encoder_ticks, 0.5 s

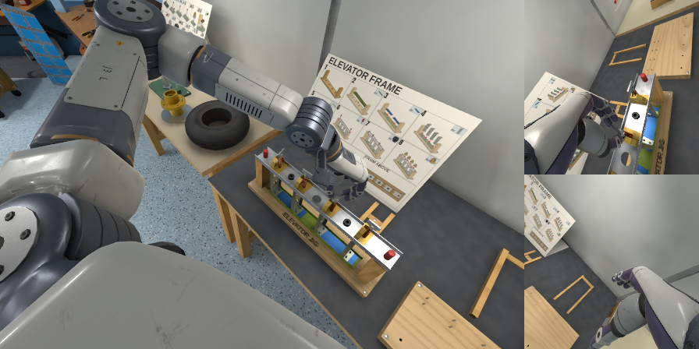R joints 117 90 -68 108 -86 102 -161, 391 -470 557, 0 0 -100, 100 0 0, 96, tips 15 -12 123, 21 106 124, 4 106 125, -13 107 122, -28 104 102. L joints 102 42 -116 119 73 -36 26, 469 57 241, 0 1 -100, -51 86 1, 22, tips 15 -28 125, 24 -65 125, 6 -65 125, -10 -40 66, -22 -39 60. Torso joints 860. Base. Camera 112 42 705, 51 34 -79, 56 -83 0
3378,3068,1278,3274,1066,3205,211,96,15,-12,123,21,106,124,4,106,125,-13,107,122,-28,104,102,3204,2525,731,3398,2881,1642,2339,22,15,-28,125,24,-65,125,6,-65,125,-10,-40,66,-22,-39,60,860,0,0,2048

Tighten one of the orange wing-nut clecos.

3379,3065,1280,3269,1066,3209,209,96,15,-12,123,21,106,124,4,106,125,-13,107,122,-28,104,102,3132,2434,821,3481,2580,1214,3097,22,16,-28,125,24,-65,125,6,-65,125,-10,-41,66,-22,-39,60,858,0,0,2048
